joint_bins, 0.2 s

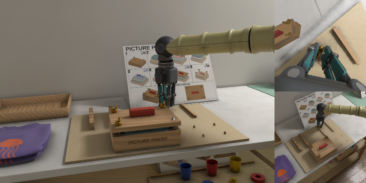R joints 87 17 87 55 90 85 99, 975 -68 40, 0 0 -100, -87 -49 1, 20. Torso joints 579. Base. Camera -13 318 376, 93 -25 -26, -26 -96 -4

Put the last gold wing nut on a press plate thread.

128 128 128 128 128 128 128 3 128 128 128 128
